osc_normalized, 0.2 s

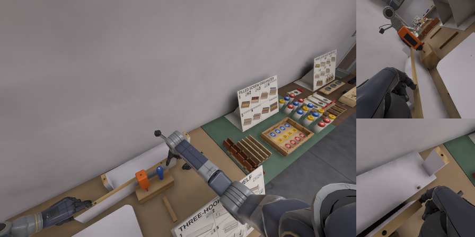R 529 -65 966, -19 35 -92, 69 -62 -38, 48, tips 15 6 124, 14 95 124, 6 43 75, -10 40 66, -21 39 60. L 362 354 964, 26 -27 -93, -34 87 -35, 48, tips 15 -2 124, 15 -85 125, 6 -44 74, -10 -40 66, -21 -39 59. Base. Camera 113 -15 1705, 69 -14 -71, -20 -98 0

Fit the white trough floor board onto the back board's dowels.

[0.004, 0.004, 0.070, 0.000, 0.000, 0.000, 0.31, 0.000, 0.000, 0.000, 0.003, -0.016, 0.006, 0.000, 0.000, 0.000, 0.000, 0.000, 0.000, 0.000, 0.000, 0.000, -0.003, -0.001, 0.076, 0.000, 0.000, 0.000, 0.29, 0.002, -0.015, -0.005, 0.000, 0.000, 0.000, 0.000, 0.000, 0.000, 0.000, 0.000, 0.000, 0.000, 0.000, 0.000, 0.000, 0.000, 0.000]
